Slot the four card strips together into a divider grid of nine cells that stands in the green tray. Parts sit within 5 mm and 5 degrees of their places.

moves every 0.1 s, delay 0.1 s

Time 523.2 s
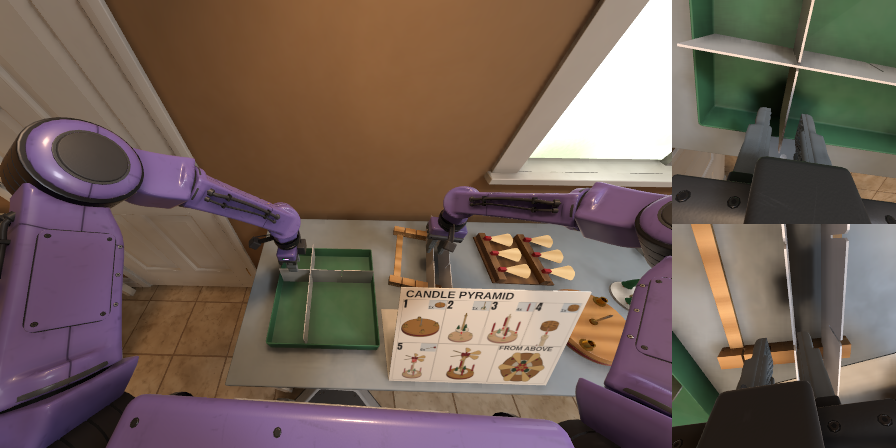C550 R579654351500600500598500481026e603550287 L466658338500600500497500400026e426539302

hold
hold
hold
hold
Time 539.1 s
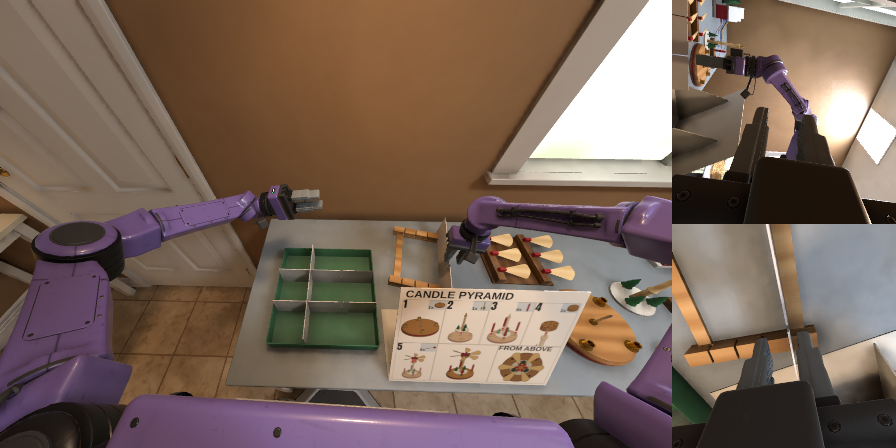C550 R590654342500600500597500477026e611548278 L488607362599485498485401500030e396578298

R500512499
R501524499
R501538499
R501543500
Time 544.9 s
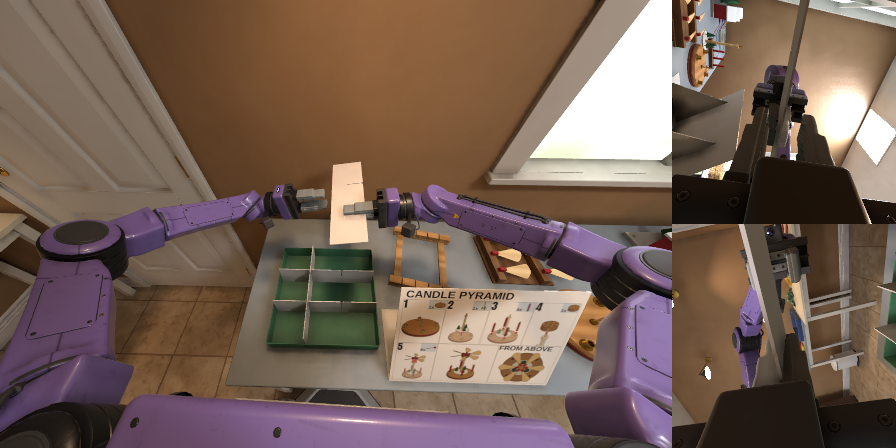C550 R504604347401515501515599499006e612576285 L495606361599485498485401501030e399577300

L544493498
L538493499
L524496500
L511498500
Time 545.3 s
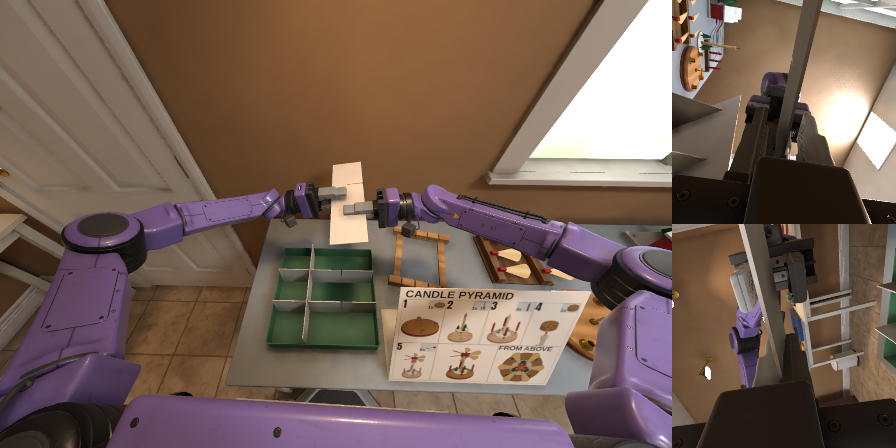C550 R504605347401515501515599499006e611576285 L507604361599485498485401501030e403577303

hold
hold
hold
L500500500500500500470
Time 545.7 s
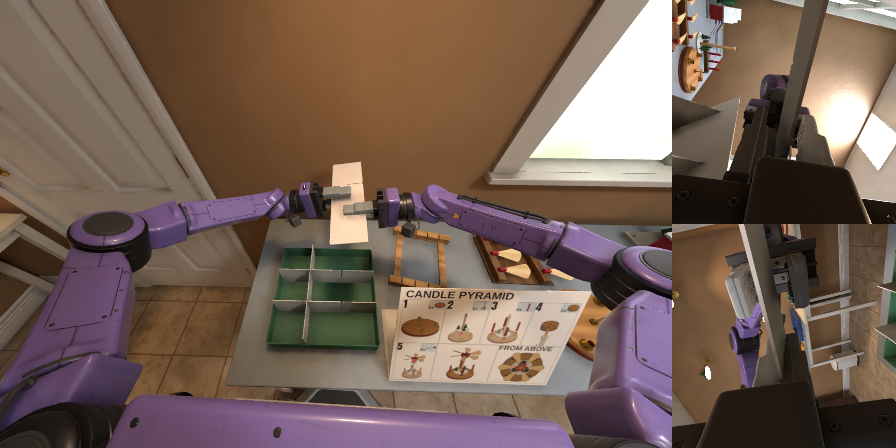C550 R504604347401515501515599499006e612576285 L509604361599485499485401501030e405577304

hold
hold
hold
R500500500500500500520
hold
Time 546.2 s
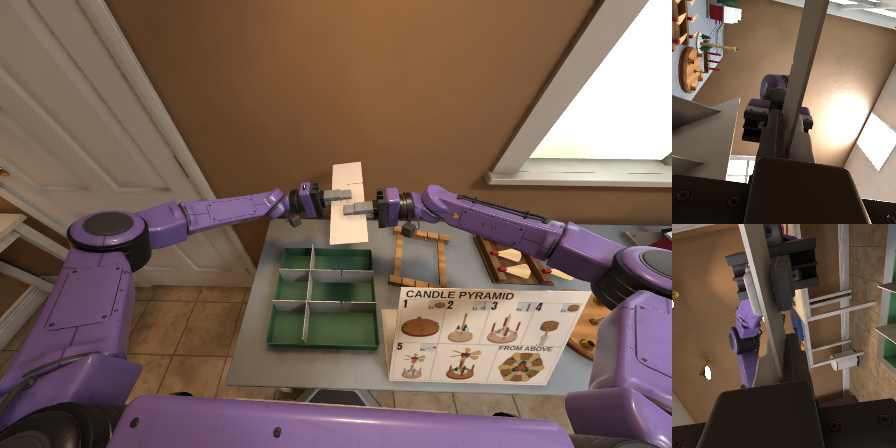C550 R504604347401515501515599499006e611576285 L509604361599485499485401501006e405577304

hold
hold
hold
Le496511497
Le493522494
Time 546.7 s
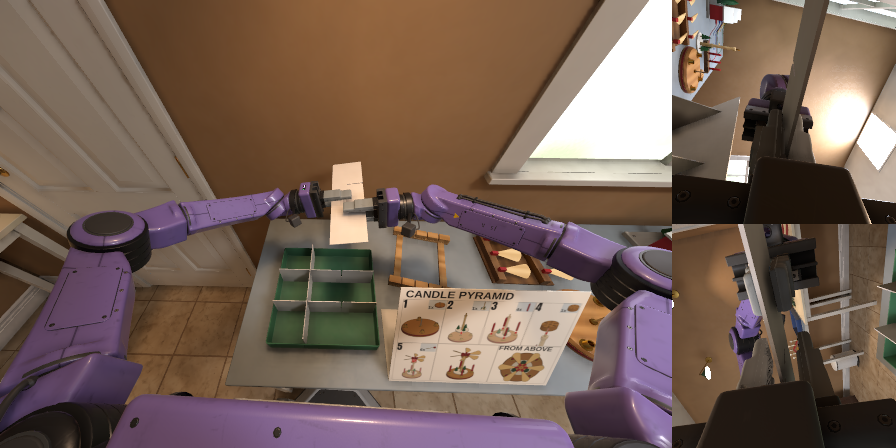C550 R504605347401515501515599499026e611576285 L509604361599485499485401501006e405577304

Le492530492
Le493530491
Le495529491
Le497530491
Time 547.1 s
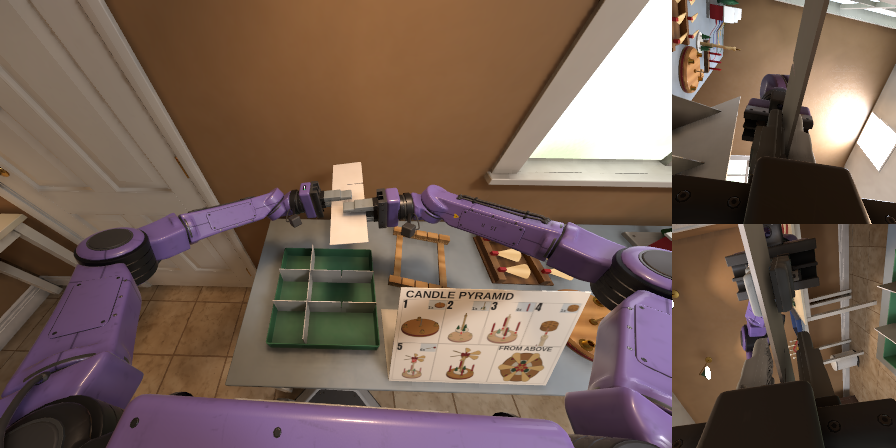C550 R504605347401515501515599499026e612576285 L509604361599485499485401501006e403588301

Le499531490
R502500499 L498500500e500529490
R514498499 L490501500e496519490
R529496499 L482504499500500501500e491508491
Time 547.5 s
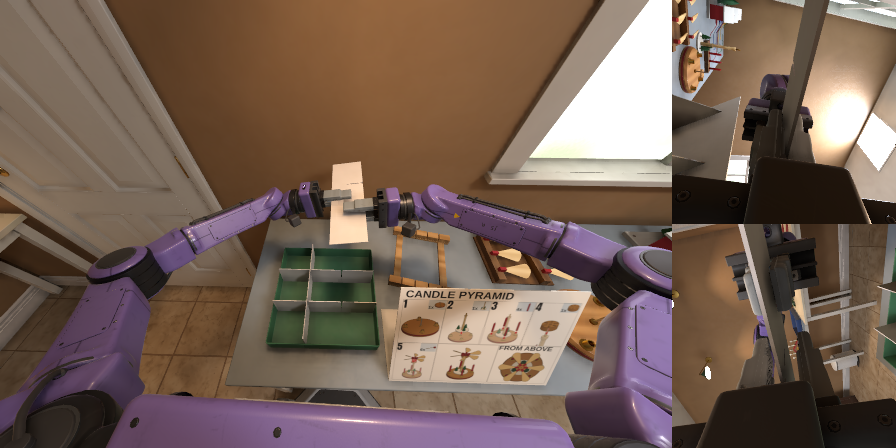C550 R505604347401515501515599499026e612576284 L508604361599485499485401501006e402598297

R544493499 L480508496500500505500
R552492499 L485512491500501511500
R556491499 L494515487501501516500
R556491499 L500518484501501520500
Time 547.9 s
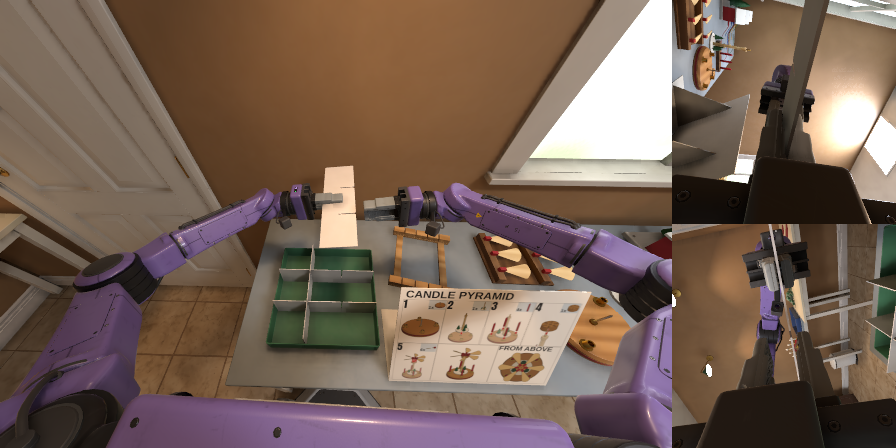C550 R521602347401515502515599499026e619574276 L503608359600495498495400501006e397595295

R552492499 L503519483501500522500
R545494499 L503519483500500523500
R529496499 L502519483500500524500
R514498499 L502520483500501524500
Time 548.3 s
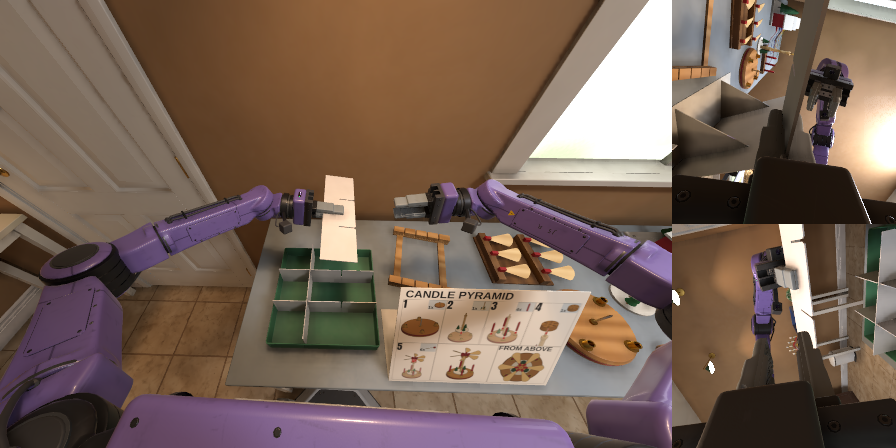C550 R536600346401515502515599499026e623573271 L504614354598518498518402500006e393588295

R503499500 L501520483501500524500
L501519483501500523500
L501519483501500523500
L501518483500501523500e512463507
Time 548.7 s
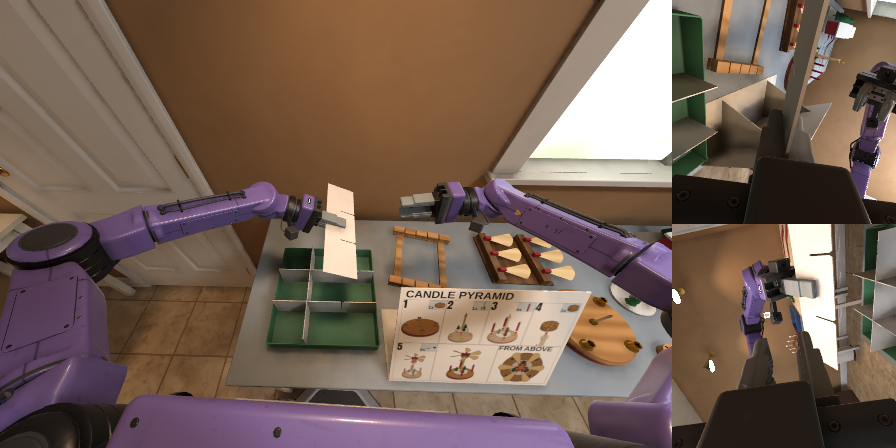C550 R538599346401515501515599499026e623573270 L504620348590544499544410500006e393575296

L501518483500501523500
L501518483500501523500
L501518482501500523500
L500518483501500524500
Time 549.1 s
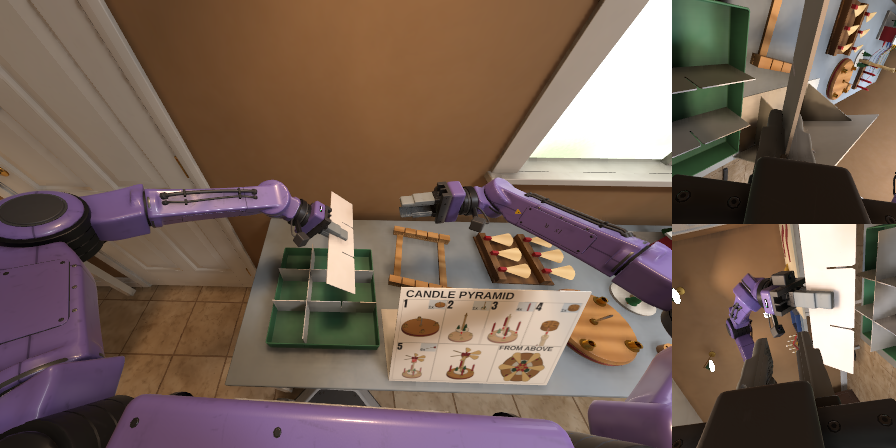C550 R538599346401515501515599499026e623573270 L505627341572569498569428499006e400558299

L499517483501500524500
L499517483501500524500
L499517483501500523500
L498517483500500523500e547468501
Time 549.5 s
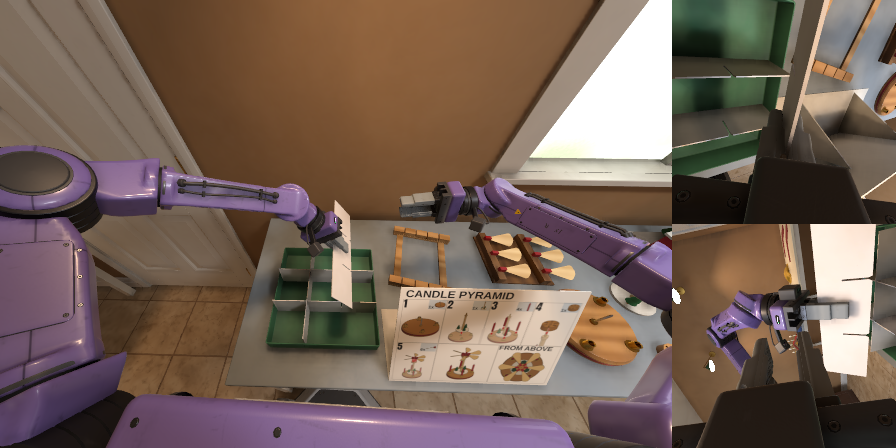C550 R538599346401515501515599499026e623573270 L505633336553585499585447499006e410546300

L498516483500500523500e549473499
L498515483500501523500
L498515483501501523500
L498515483501500523500
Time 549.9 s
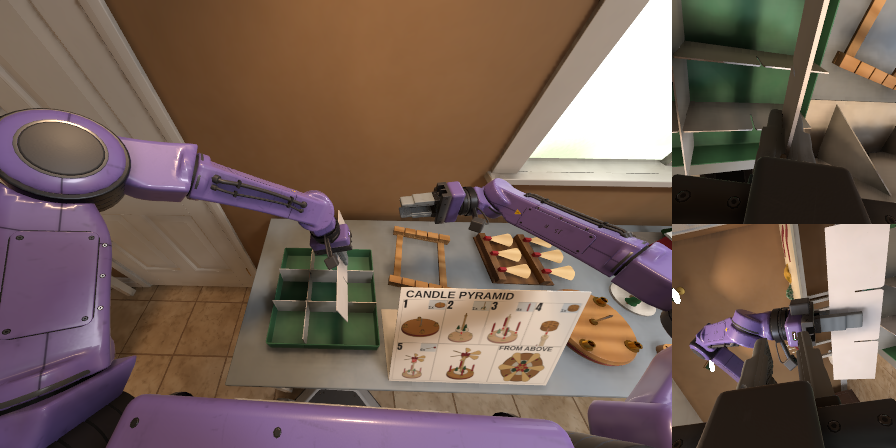C550 R538599346401515501515599499026e623573270 L504639330528596499596472498006e427536300

L498517484501500521500
L499519487501500518500
L499523491500500512500
L500524496500500506500e520512505
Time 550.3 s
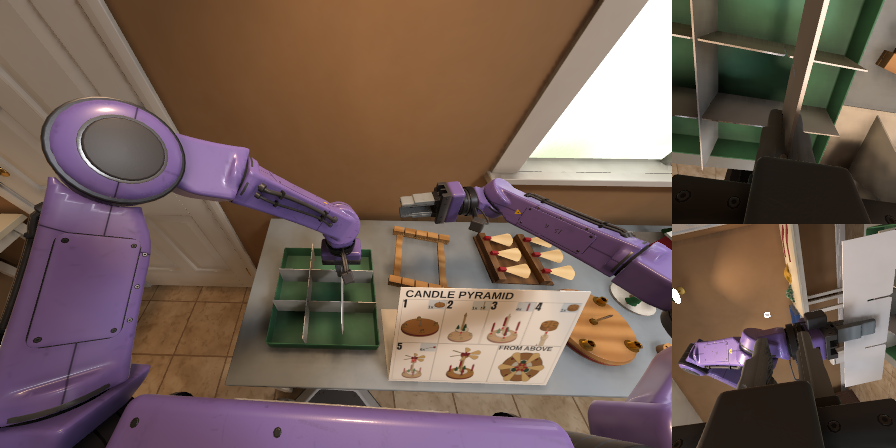C550 R538599346401515501515599499026e623573270 L503646325502600500600498498006e448532298

L499519498
hold
hold
hold
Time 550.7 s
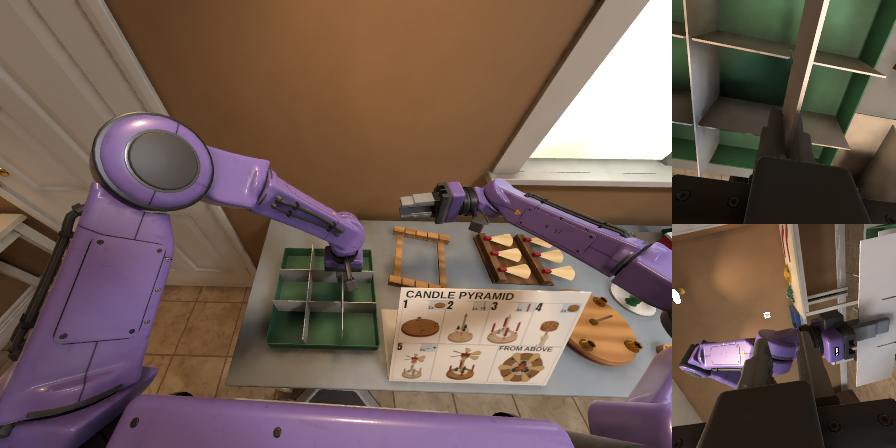C550 R538599346401515501515599499026e623573269 L503651324500600500600500498006e451535299

hold
L500503500
L499507500
L499512500
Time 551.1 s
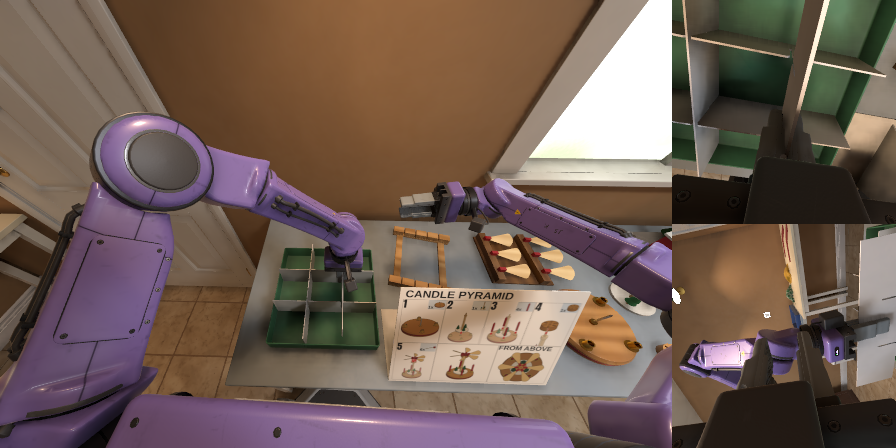C550 R538599346401515501515599499026e623573270 L503651324500600500600500498006e450536299

L499515500
L500520500
L500524499
L500525500
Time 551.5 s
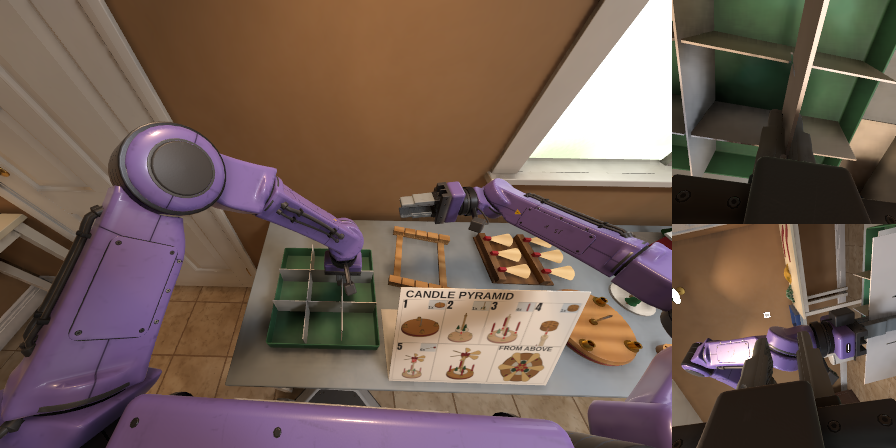C550 R538599346401515501515599499026e623573270 L503657324500600499600500498006e452538301

L500524500
L499522500
L500522499
L500524500e506518506
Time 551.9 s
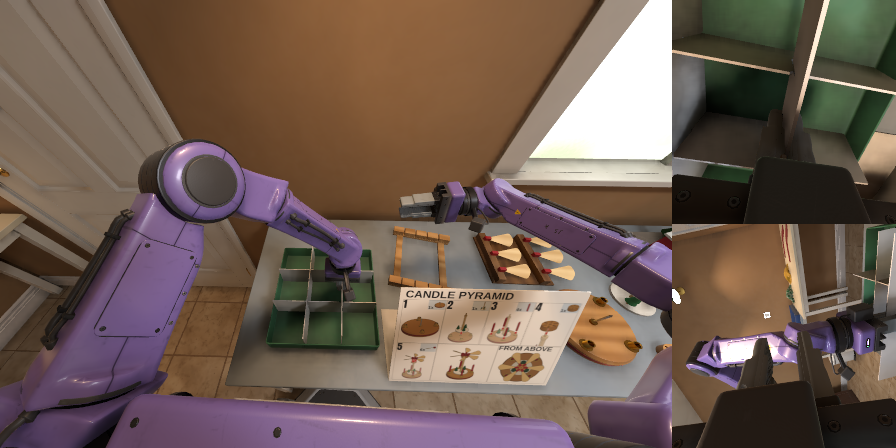C550 R538599346401515501515599499026e623573270 L503666324500600499600500498006e456544302

L500526500
L500523500
L499518500
L500510500
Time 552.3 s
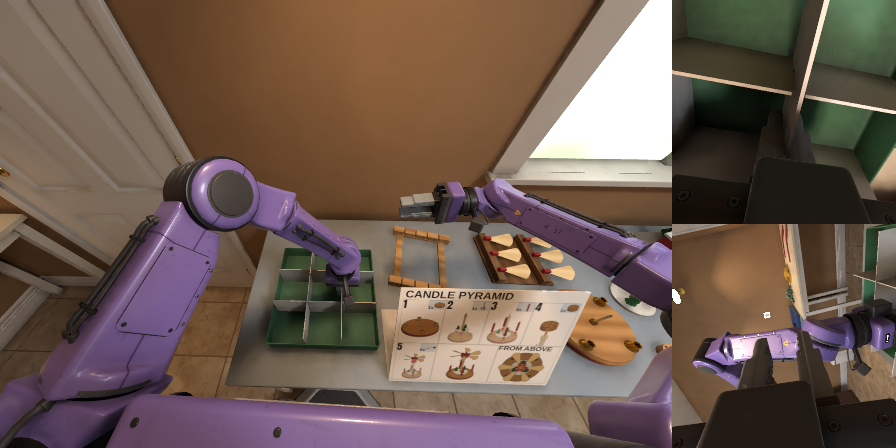C550 R538600346401515501515599499026e623573270 L503675324500600500600500498006e459551304

hold
hold
hold
hold
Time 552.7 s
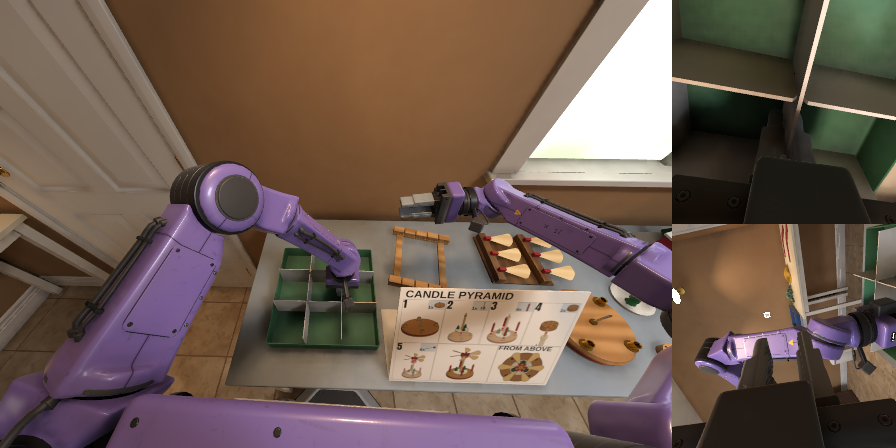C550 R538599346401515501515599499026e623573270 L503676324500600500600500498006e459552305

hold
L500500500500500500520
hold
hold
hold
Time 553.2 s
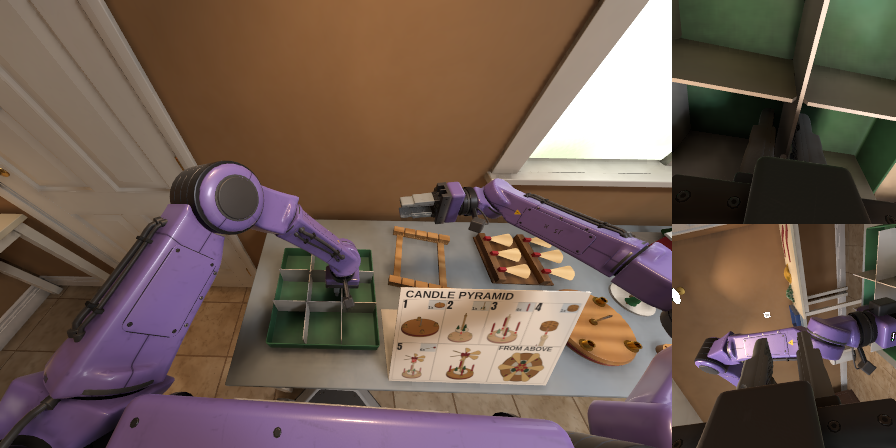C550 R538599346401515501515599499026e623573270 L503676324500600500600500498026e459552305

L499492500
L499477500
L498460500500500500514
L497449499e479464490
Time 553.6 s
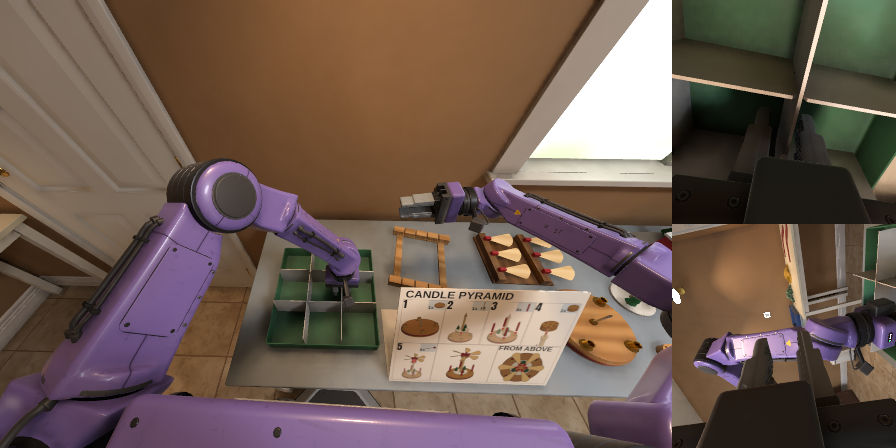C550 R538600346401515501515599499026e623573270 L503674324500600500600500498026e459550304

L489446498e472463489
L479447497
L468451497
L461453496
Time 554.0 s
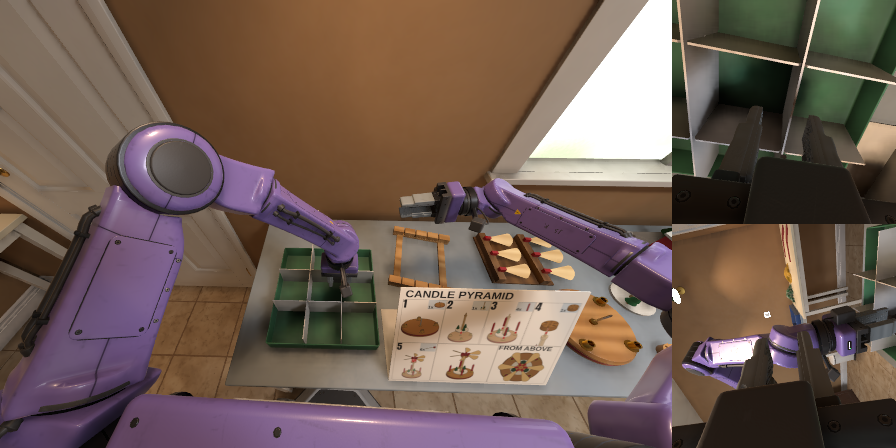C550 R538599346401515501515599499026e623573270 L500655324500600500600500498040e450537300

L461457496
L463461496e457476480
L472472497
L484484498
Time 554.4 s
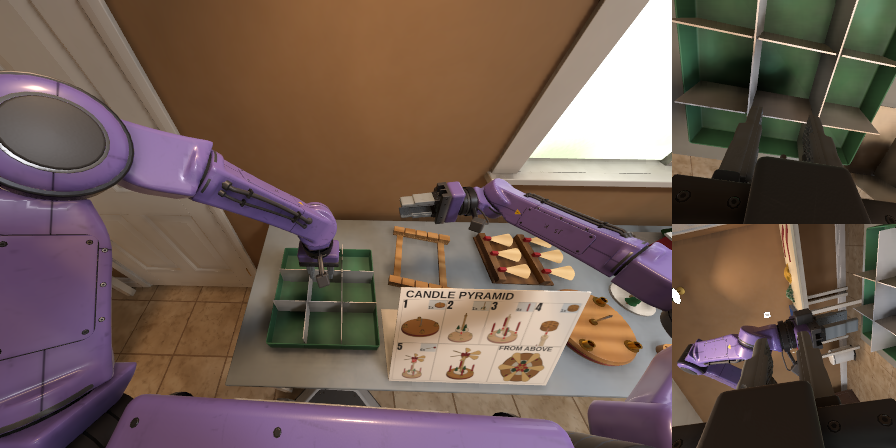C550 R538599346401515501515599499026e623573270 L486638322501600500600499498040e432524292

hold
hold
hold
hold
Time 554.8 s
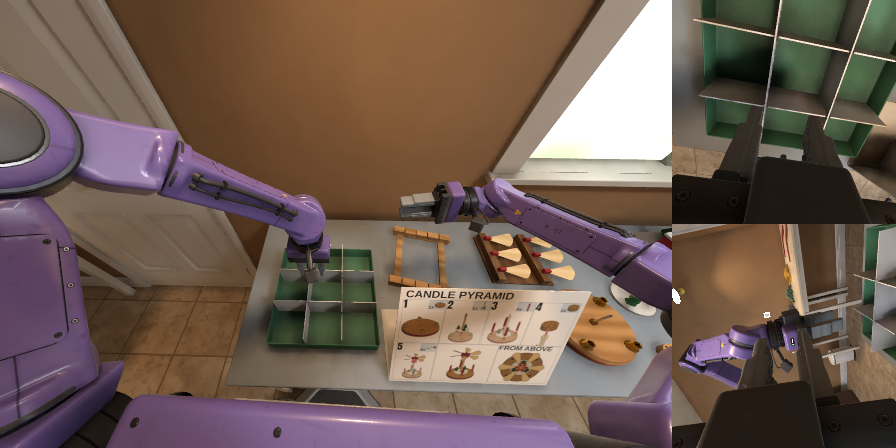C550 R538599346401515501515599499026e623573270 L483636322500600500600500498040e431523291

hold
hold
hold
hold
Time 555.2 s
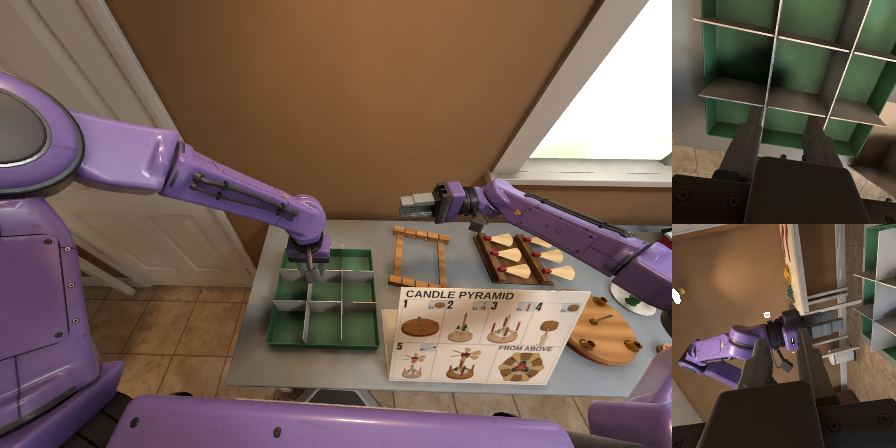C550 R538599346401515501515599499026e623573270 L483636322500600500600500498040e431523291

hold
hold
hold
hold
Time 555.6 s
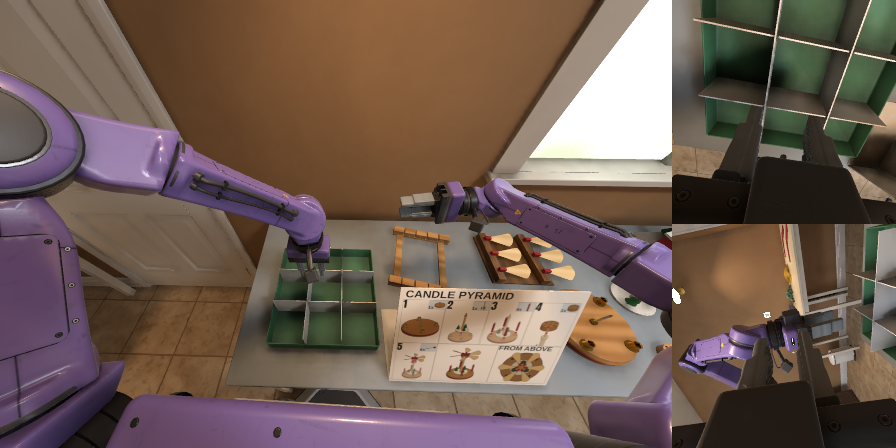C550 R538599346401515501515599499026e623573270 L483636322500600500600500498040e431523291

hold
hold
hold
hold
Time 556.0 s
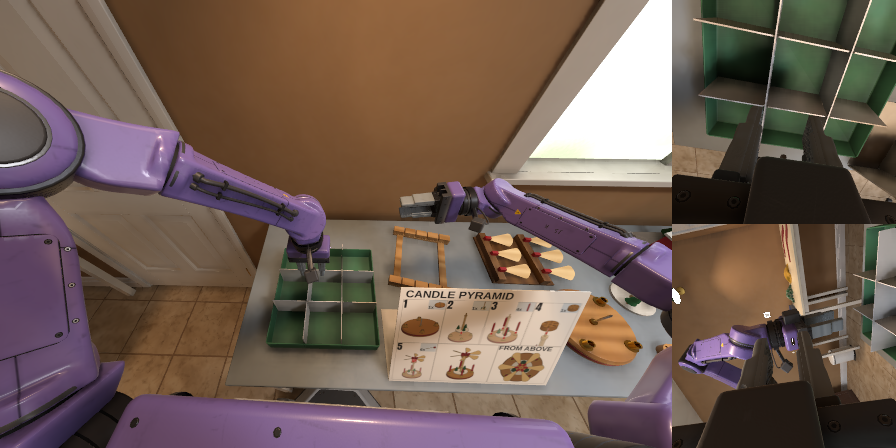C550 R538599346401515501515599499026e623573270 L483636322500600500600500498040e431523291

done
